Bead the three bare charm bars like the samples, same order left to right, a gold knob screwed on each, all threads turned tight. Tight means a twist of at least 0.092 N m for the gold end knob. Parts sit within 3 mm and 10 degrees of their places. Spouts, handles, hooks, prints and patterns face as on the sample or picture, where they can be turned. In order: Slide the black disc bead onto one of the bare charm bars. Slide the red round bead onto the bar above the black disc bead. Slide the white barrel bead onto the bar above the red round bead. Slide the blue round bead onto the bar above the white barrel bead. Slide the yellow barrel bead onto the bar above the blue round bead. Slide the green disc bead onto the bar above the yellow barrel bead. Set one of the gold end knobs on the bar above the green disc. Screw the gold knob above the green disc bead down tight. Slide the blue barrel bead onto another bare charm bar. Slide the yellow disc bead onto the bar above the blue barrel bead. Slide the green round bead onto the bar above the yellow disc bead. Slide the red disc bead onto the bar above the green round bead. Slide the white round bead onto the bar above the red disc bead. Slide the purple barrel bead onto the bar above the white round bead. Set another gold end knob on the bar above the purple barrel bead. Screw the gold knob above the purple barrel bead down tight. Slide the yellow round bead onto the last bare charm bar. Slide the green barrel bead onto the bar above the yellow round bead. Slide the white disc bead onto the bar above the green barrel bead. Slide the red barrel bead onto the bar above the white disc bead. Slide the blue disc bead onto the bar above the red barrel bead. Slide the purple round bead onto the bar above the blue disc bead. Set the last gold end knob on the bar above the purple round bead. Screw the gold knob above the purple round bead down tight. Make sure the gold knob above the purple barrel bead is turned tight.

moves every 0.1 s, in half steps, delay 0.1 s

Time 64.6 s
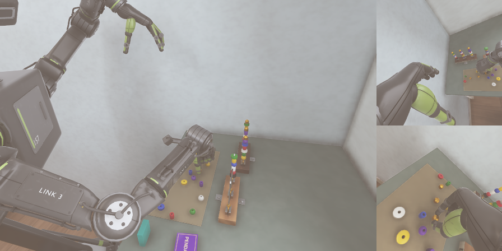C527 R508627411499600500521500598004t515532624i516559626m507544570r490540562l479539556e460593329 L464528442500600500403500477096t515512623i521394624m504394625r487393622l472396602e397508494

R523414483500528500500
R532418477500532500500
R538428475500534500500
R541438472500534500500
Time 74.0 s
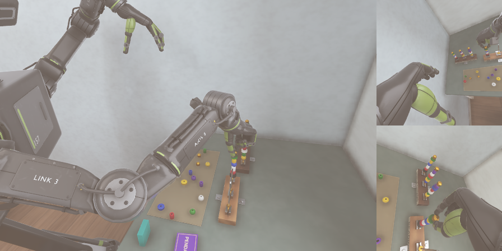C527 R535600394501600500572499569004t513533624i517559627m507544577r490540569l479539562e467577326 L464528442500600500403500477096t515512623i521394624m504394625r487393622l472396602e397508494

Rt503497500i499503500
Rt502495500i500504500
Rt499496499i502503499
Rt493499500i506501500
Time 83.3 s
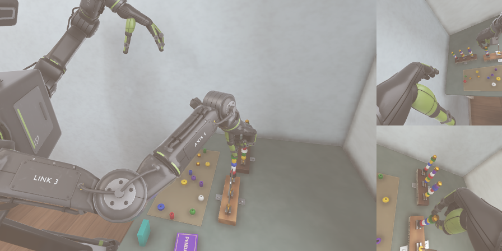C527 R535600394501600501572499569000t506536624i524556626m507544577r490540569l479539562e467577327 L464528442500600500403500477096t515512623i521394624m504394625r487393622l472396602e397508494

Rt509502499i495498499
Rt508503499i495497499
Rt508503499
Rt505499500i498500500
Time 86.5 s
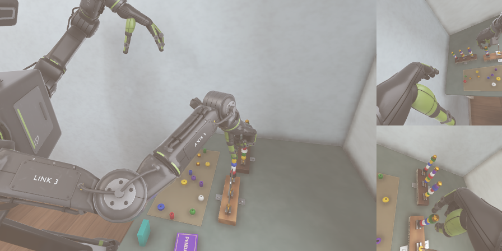C527 R535601394501600500572499569002t502534624i528558626m507544577r490540569l479539562e467577326 L464528442500600500403500477096t515512623i521394624m504394625r487393622l472396602e397508494

Rt505506500i496494499
Rt505504500i496496499
hold
Rt505501499i497498499
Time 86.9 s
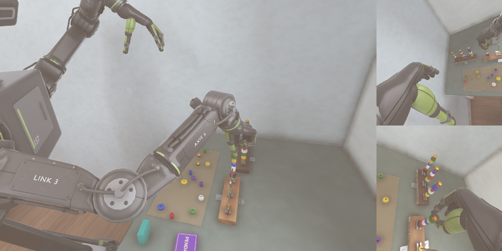C527 R535600394501600501572499569000t505537624i525555626m507544577r490540569l479539562e467577327 L464528442500600500403500477096t515512623i521394624m504394625r487393622l472396602e397508494

Rt506501499i496499499
Rt507501499i495499499
Rt508501500i495498499
Rt508502500i495497499
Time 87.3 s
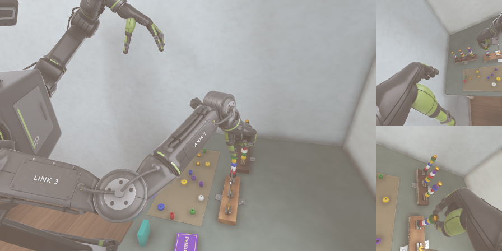C527 R535601394501600501572499569002t509534624i520558626m507544577r490540569l479539562e467577327 L464528442500600500403500477096t515512623i521394624m504394625r487393622l472396602e397508494

R497498499t508503499i496497499
Rt507504499
Rt504499500i498500500
Rt503497500i499503500
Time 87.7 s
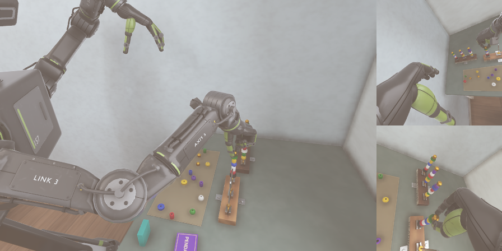C527 R535601394501600501572499569005t515532624i516560627m507544577r490540569l479539562e467577326 L464528442500600500403500477096t515512623i521394624m504394625r487393622l472396602e397508494

Rt502495500i499504500
Rt498497499i502503499
Rt492499500i508501500
Rt488504500i512497500
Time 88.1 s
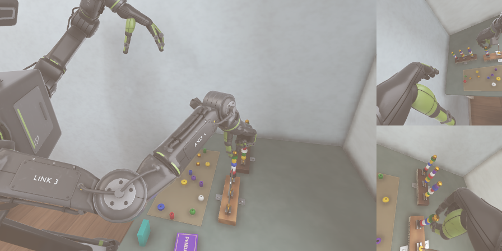C527 R535601394501600500572499569011t513528624i518563626m507544577r490540569l479539562e467577326 L464528442500600500403500477096t515512623i521394624m504394625r487393622l472396602e397508494

Rt488506500i511494500
Rt494507500i506494500
Rt500507499i500494499
Rt504507500i496494499
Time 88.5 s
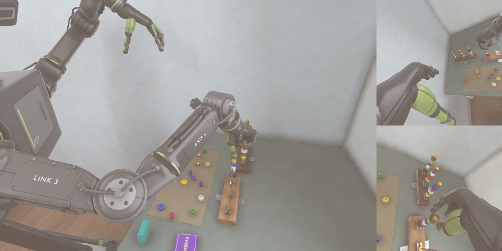C527 R535601394501600500572499569000t503535624i529557626m507544577r490540569l479539562e467577327 L464528442500600500403500477096t515512623i521394624m504394625r487393622l472396602e397508494

Rt505506500i496494499
Rt505503500i497497500
Rt505502499i497498499
Rt506501499
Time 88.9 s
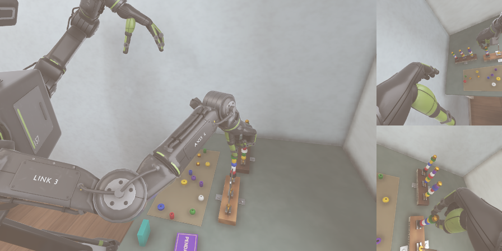C527 R535601394501600501572499569000t505537624i525555627m507544577r490540569l479539562e467577326 L464528442500600500403500477096t515512623i521394624m504394625r487393622l472396602e397508494

Rt507501499i496499498
Rt507501499i495499498
Rt508502499i494498499
Rt508503499i495497499
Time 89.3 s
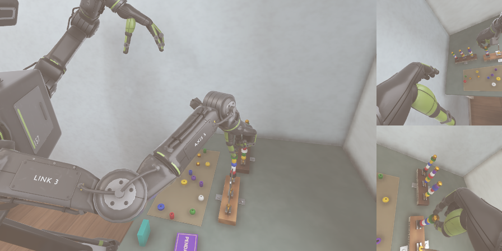C527 R535601394501600500572499569003t510534624i520559626m507544577r490540569l479539562e467577327 L464528442500600500403500477096t515512623i521394624m504394625r487393622l472396602e397508494

Rt508503499
Rt506504499
Rt504498500i499502500
Rt502495500i499505500
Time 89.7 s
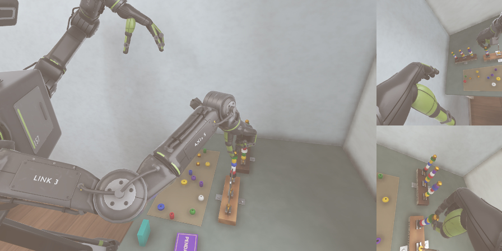C527 R535601394501600501572499569005t515532624i516560626m507544577r490540569l479539562e467577326 L464528442500600500403500477096t515512623i521394624m504394625r487393622l472396602e397508494

Rt500496500i500504500
Rt494498500i505502500
Rt489502500i510498500
Rt487506500i512495500
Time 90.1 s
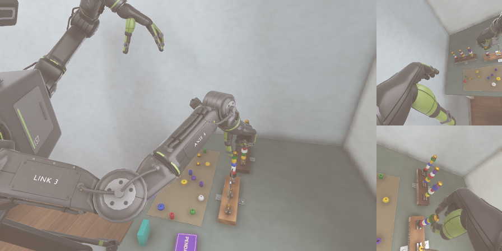C527 R535601394501600500572499569010t510529624i521563626m507544577r490540569l479539562e467577327 L464528442500600500403500477096t515512623i521394624m504394625r487393622l472396602e397508494

Rt491507500i508494500
Rt497507500i502494500
Rt503506500i497493499
Rt506506500i496493499
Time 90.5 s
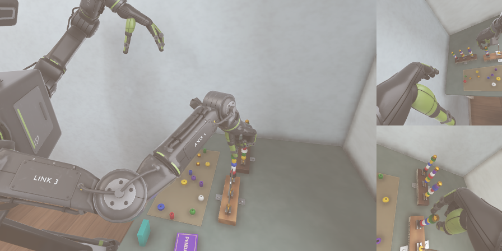C527 R535601394501600500572499569000t503537624i527556626m507544577r490540569l479539562e467577327 L464528442500600500403500477096t515512623i521394624m504394625r487393622l472396602e397508494

Rt505503500i497496499
Rt505502499
Rt505501499i497498499
Rt506501499i496499498
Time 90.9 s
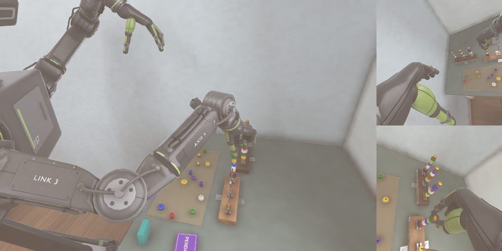C527 R535601394501600501572499569000t505536624i525555626m507544577r490540569l479539562e467577327 L464528442500600500403500477096t515512623i521394624m504394625r487393622l472396602e397508494

Rt507501500i495499499
Rt508502500i495499499
Rt509502499i495498499
Rt508503499i495496499
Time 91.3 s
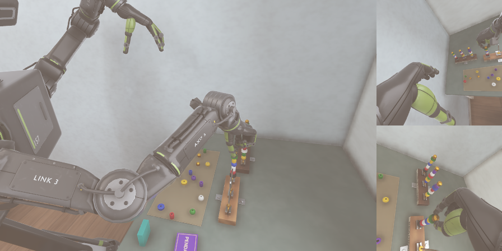C527 R535601394501600500572499569003t510533624i519559627m507544577r490540569l479539562e467577326 L464528442500600500403500477096t515512623i521394624m504394625r487393622l472396602e397508494

Rt507504499i497496499
Rt504499500i499501500
Rt503496500i500504500
Rt501495500i500504500
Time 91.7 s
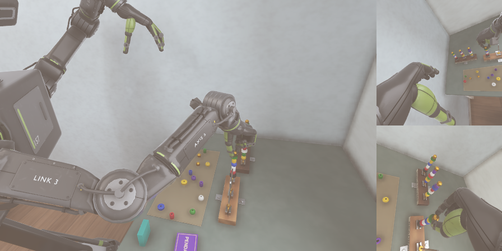C527 R535601394501600501572499569007t516531625i516561627m507544577r490540569l479539562e467577326 L464528442500600500403500477096t515512623i521394624m504394625r487393622l472396602e397508494

Rt496497500i503503500
Rt490500500i508500500
Rt487505500i512496500
Rt489507499i511494499
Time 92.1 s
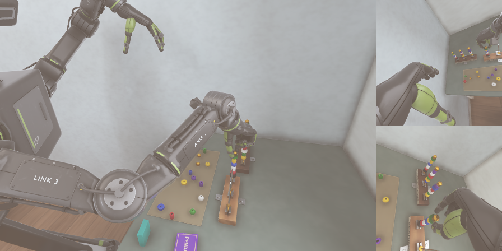C527 R535601394501600500572499569009t507529625i524562627m507544577r490540569l479539562e467577327 L464528442500600500403500477096t515512623i521394624m504394625r487393622l472396602e397508494

Rt496507499i505493499
Rt502507499i499494499
Rt505506500i495494499
Rt505504500
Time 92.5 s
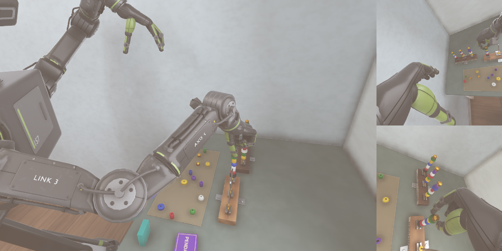C527 R535601394501600500572499569000t504537624i527555626m507544577r490540569l479539562e467577327 L464528442500600500403500477096t515512623i521394624m504394625r487393622l472396602e397508494

hold
Rt505502500i498498500
Rt506501499i497498499
Rt507501500i495499499
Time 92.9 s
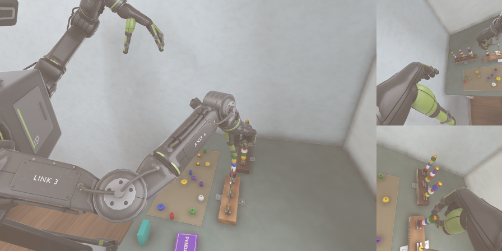C527 R535601394501600501572499569000t506536624i525556626m507544577r490540569l479539562e467577326 L464528442500600500403500477096t515512623i521394624m504394625r487393622l472396602e397508494

Rt508501499i495499498
Rt508502499i494498499
Rt508503499i495497499
Rt507504499
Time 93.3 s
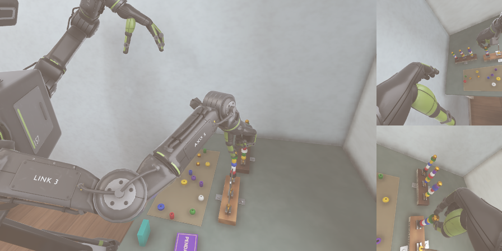C527 R535601394501600500572499569004t512533624i517559626m507544577r490540569l479539562e467577327 L464528442500600500403500477096t515512623i521394624m504394625r487393622l472396602e397508494

Rt504500500i498500500
Rt503497500i499503500
Rt502495500i499504500
Rt499496500i501504500
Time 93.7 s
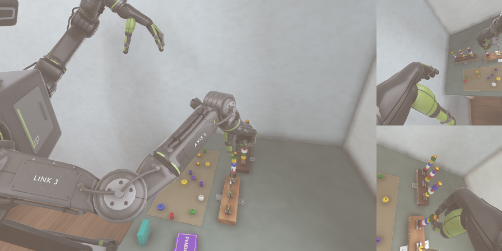C527 R535601394501600501572499569008t516530624i515562626m507544577r490540569l479539562e467577326 L464528442500600500403500477096t515512623i521394624m504394625r487393622l472396602e397508494

Rt493499500i506501500
R499500498t488503500i511497500
Rt488506500i512494500
R497498499t493507499i508494499
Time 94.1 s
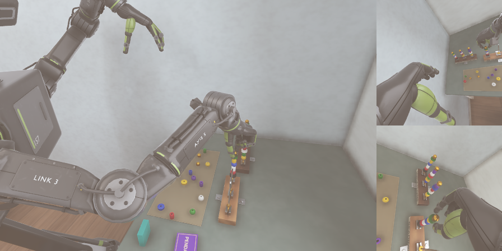C527 R536601394501600500572499569007t505530625i526561627m507544577r490540569l479539562e467577327 L464528442500600500403500477096t515512623i521394624m504394625r487393622l472396602e397508494

Rt499507499i501494499
Rt504507500i497494499
Rt505506500i495494499
Rt505503500i497497499
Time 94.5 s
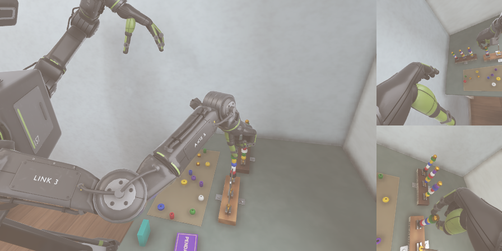C527 R535601394501600500572499569000t504537624i526555626m507544577r490540569l479539562e467577326 L464528442500600500403500477096t515512623i521394624m504394625r487393622l472396602e397508494

Ri497498499
Rt505501499i497498499
Rt506501499i496498499
Rt508501499i496498499
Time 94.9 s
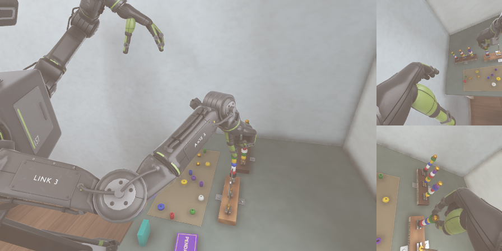C527 R535601394501600500572499569000t506536624i523557626m507544577r490540569l479539562e467577326 L464528442500600500403500477096t515512623i521394624m504394625r487393622l472396602e397508494

Rt508502500i495498499
Rt508502500i495497499
Rt508503499i496496499
Ri498496499
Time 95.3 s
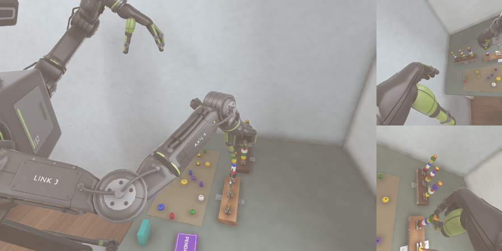C527 R535601394501600500572499569004t512533624i517559627m507544577r490540569l479539562e467577326 L464528442500600500403500477096t515512623i521394624m504394625r487393622l472396602e397508494

Rt504498500i499501500
Rt503495500i499504500
Rt501495500
Rt496497500i504503500
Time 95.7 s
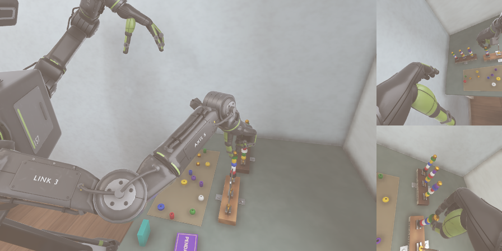C527 R535601394501600500572499569010t516529624i515563627m507544577r490540569l479539562e467577326 L464528442500600500403500477096t515512623i521394624m504394625r487393622l472396602e397508494

Rt490501500i510499500
Rt487505500i513495500
Rt490508500i509493499
Rt496507500i503494499
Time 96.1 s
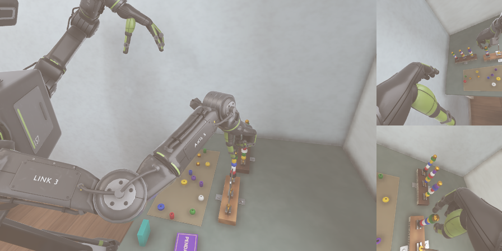C527 R535601394501600500572499569005t503532624i528559627m507544577r490540569l479539562e467577326 L464528442500600500403500477096t515512623i521394624m504394625r487393622l472396602e397508494

Rt502507500i498494499
Rt505506499i496494499
Rt505504499i496496499
Rt504502499
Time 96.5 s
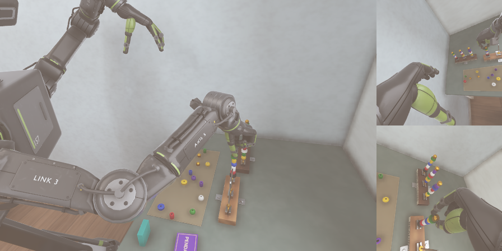C527 R535601394501600500572499569000t505537624i526555626m507544577r490540569l479539562e467577326 L464528442500600500403500477096t515512623i521394624m504394625r487393622l472396602e397508494

Rt505501500i497498499
Rt506501500i496498499
Rt507501500i495499499
Rt508501499i495498499
Rt508502499i495497499
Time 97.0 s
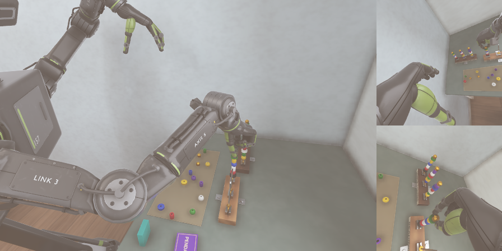C527 R535601394501600501572499569002t508535624i521558626m507544577r490540569l479539562e467577326 L464528442500600500403500477096t515512623i521394624m504394625r487393622l472396602e397508494

Rt508503499i496497499
Rt507504499
Rt505499500i499501500
Rt504496500i499503500
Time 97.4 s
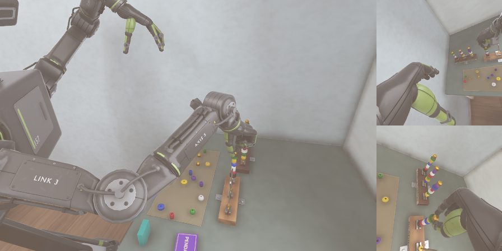C527 R536601394501600500572499569004t514533624i516560627m507544577r490540569l479539562e467577326 L464528442500600500403500477096t515512623i521394624m504394625r487393622l472396602e397508494

Rt502495500i499504500
Rt498497500i502503500
Rt492500500i508501500
Rt488504500i512497500
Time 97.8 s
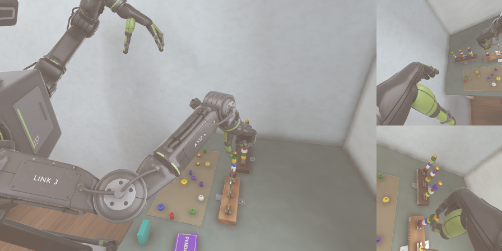C527 R535601394501600501572499569011t515528624i517563627m507544577r490540569l479539562e467577326 L464528442500600500403500477096t515512623i521394624m504394625r487393622l472396602e397508494

Rt488506500i511494500
Rt493507499i505493499
Rt500507500i500493499
Rt504506500i496494499
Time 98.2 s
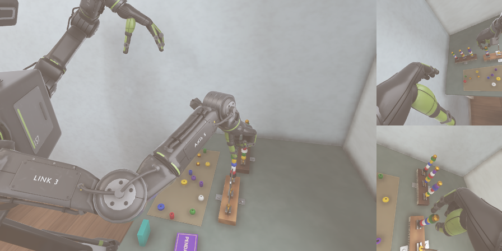C527 R535601394501600500572499569001t502535624i529557626m507544577r490540569l479539562e467577326 L464528442500600500403500477096t515512623i521394624m504394625r487393622l472396602e397508494

Rt505505500i496495499
Rt505502499i497497499
Ri497498499
Rt506501500i497498499
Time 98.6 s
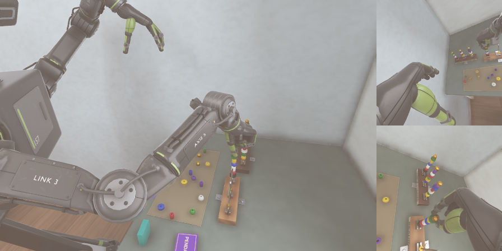C527 R535601394501600501572499569000t505537624i525555626m507544577r490540569l479539562e467577326 L464528442500600500403500477096t515512623i521394624m504394625r487393622l472396602e397508494

Rt507501500i496499499
Rt508501500i495498499
Rt509501499i495498499
Rt508502499i495497499
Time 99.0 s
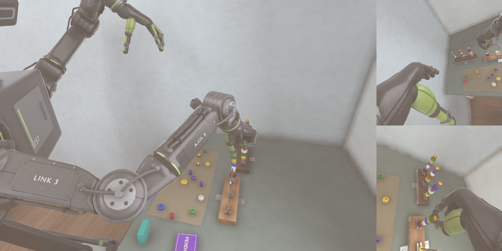C527 R535601394501600501572499569002t509534624i521558627m507544577r490540569l479539562e467577326 L464528442500600500403500477096t515512623i521394624m504394625r487393622l472396602e397508494

Rt507504499
hold
Rt503498500i498502500
Rt503495500i499505500
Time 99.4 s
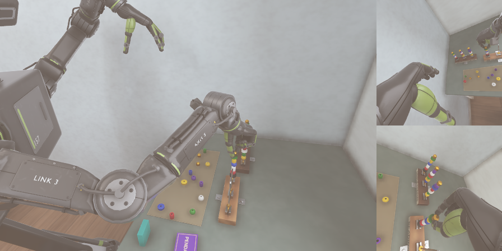C527 R535601394501600500572499569005t515533625i516560627m507544577r490540569l479539562e467577326 L464528442500600500403500477096t515512623i521394624m504394625r487393622l472396602e397508494

Rt500495499i500504499
Rt494498500i505502500
Rt488502500i510498500
Rt487506500i512495500
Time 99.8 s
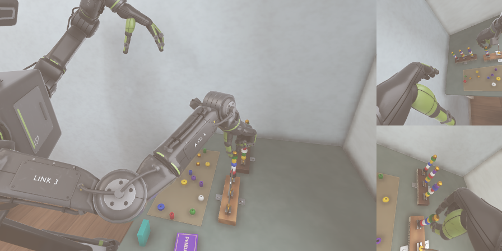C527 R535601394501600500572499569011t512528624i518564626m507544577r490540569l479539562e467577326 L464528442500600500403500477096t515512623i521394624m504394625r487393622l472396602e397508494

Rt492507500i509493500
Rt498507499i502494499
Rt503507500i497494499
Rt505506500i495494499
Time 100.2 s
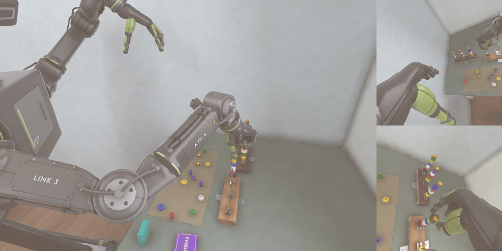C527 R535601394501600500572499569000t503536624i528556626m507544577r490540569l479539562e467577326 L464528442500600500403500477096t515512623i521394624m504394625r487393622l472396602e397508494

Rt505503500i497496499
Ri498497499
Rt505501500i497498499
Rt506501499i496498499
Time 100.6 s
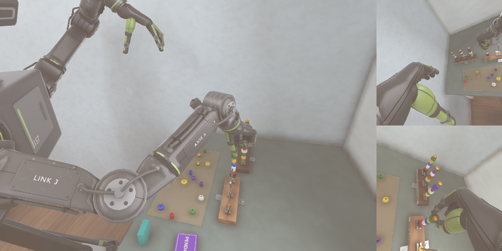C527 R535601394501600501572499569000t505537624i525555626m507544577r490540569l479539562e467577326 L464528442500600500403500477096t515512623i521394624m504394625r487393622l472396602e397508494

Rt507500499i495499499
Rt508501499i495498499
Rt509502499i495497498
R497498499t508503499i496496498
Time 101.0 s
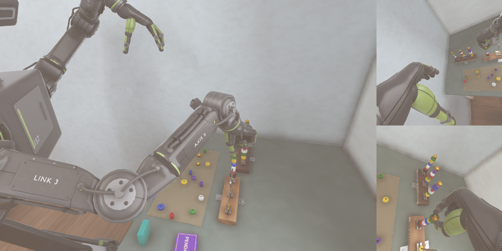C527 R535601394501600501572499569003t509534624i519559627m507544577r490540569l479539562e467577326 L464528442500600500403500477096t515512623i521394624m504394625r487393622l472396602e397508494

Rt507504499i498496499
Rt504499500i499501500
Rt503496500i499504500
Rt501495500i499504500
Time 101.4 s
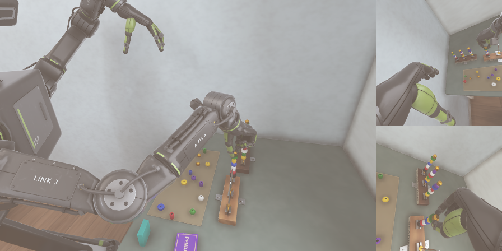C527 R535601394501600501572499569006t515532624i516560626m507544577r490540569l479539562e467577326 L464528442500600500403500477096t515512623i521394624m504394625r487393622l472396602e397508494

Rt497497500i503503500
Rt491500500i509500500
Rt487505500i512496500
Rt488507500i510494500
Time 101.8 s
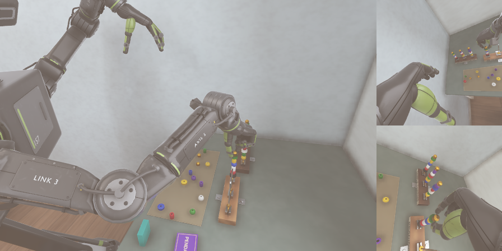C527 R535601394501600500572499569010t510529624i522563626m507544577r490540569l479539562e467577326 L464528442500600500403500477096t515512623i521394624m504394625r487393622l472396602e397508494

Rt495507500i505494500
Rt501507500i499493499
Rt505506499i496493498
Rt506504500i496495499
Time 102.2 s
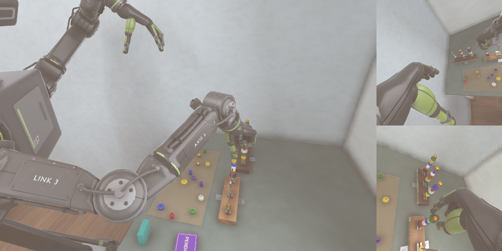C527 R535601394501600500572499569000t503537624i528555626m507544577r490540569l479539562e467577326 L464528442500600500403500477096t515512623i521394624m504394625r487393622l472396602e397508494

hold
Rt505501500i497498500
Rt506501499i497499499
Rt507501499i495499498
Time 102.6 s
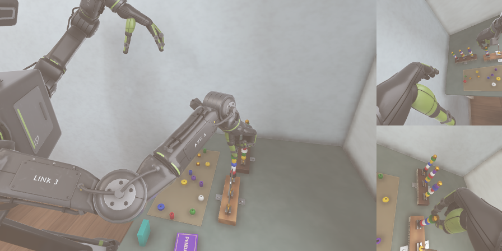C527 R535601394501600501572499569000t505537624i525555627m507544577r490540569l479539562e467577326 L464528442500600500403500477096t515512623i521394624m504394625r487393622l472396602e397508494

Rt508501499i495499498
Rt508502499i494498499
Rt508503499
Rt507504499i497496499
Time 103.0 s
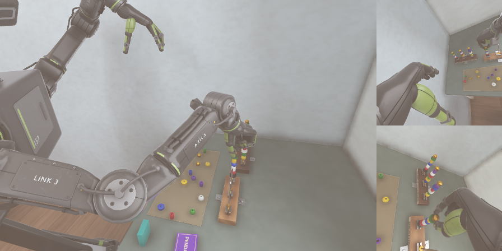C527 R535601394501600500572499569004t511533624i518559626m507544577r490540569l479539562e467577326 L464528442500600500403500477096t515512623i521394624m504394625r487393622l472396602e397508494

Rt505500500i498500500
Rt504497500i499503500
Rt503495500i499505500
Rt499496500i501504500
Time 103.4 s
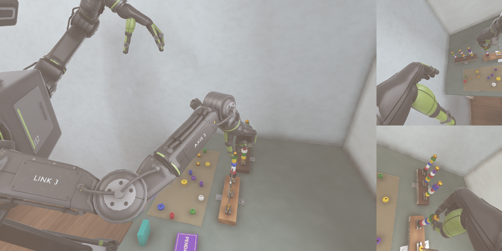C527 R535601394501600501572499569007t516531624i516561627m507544577r490540569l479539562e467577326 L464528442500600500403500477096t515512623i521394624m504394625r487393622l472396602e397508494

Rt492499500i506501500
Rt488503500i511497500
Rt487506500i512494500
Rt493507500i507493500
